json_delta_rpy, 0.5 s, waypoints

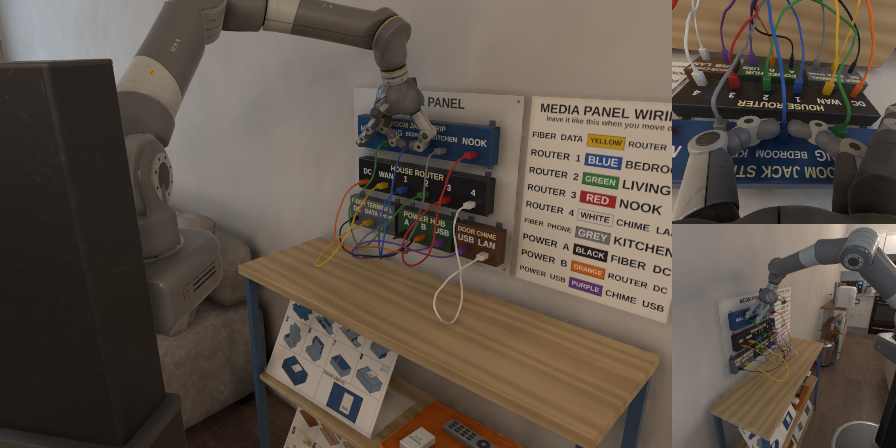R 690 -339 342, 32 -15 -94, 50 86 3, 9, tips 0 -17 158, 30 126 155, 0 15 160, -30 126 155. Base. Camera -561 -465 582, 92 23 -33, 23 -97 -3

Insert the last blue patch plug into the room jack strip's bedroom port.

{"arm": {"position": {"x": 0.6, "y": -0.6, "z": -0.9}, "rotation": {"roll": 0.1, "pitch": 0.1, "yaw": 0.0}, "grip": 0.13, "thumb": {"thumb_x": 0.0, "thumb_y": -5.4, "thumb_z": 0.0}, "index": {"index_x": 0.0, "index_y": -0.2, "index_z": 1.1}, "middle": {"middle_x": 0.0, "middle_y": 5.4, "middle_z": 0.0}, "ring": {"ring_x": 0.0, "ring_y": 0.0, "ring_z": 0.2}}}
